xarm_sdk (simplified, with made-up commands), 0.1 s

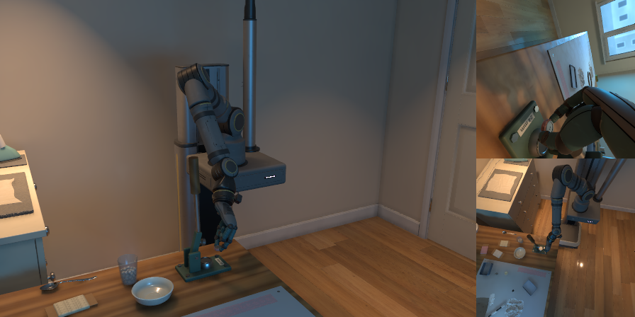R 475 -237 60, 1 -45 -89, 100 1 0, 9, tips 15 25 104, 14 55 105, 6 38 52. Camera 1476 -709 636, -85 45 -28, 47 88 0
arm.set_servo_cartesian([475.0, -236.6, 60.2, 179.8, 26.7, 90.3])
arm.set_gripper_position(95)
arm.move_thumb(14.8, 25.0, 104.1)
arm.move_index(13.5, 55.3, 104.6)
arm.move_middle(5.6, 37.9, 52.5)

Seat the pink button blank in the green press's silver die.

arm.set_servo_cartesian([476.1, -235.4, 60.0, 179.8, 26.6, 89.5])
arm.set_gripper_position(0)
arm.move_thumb(14.7, 36.0, 101.1)
arm.move_index(15.0, 44.2, 101.4)
arm.move_middle(5.6, 37.9, 52.3)
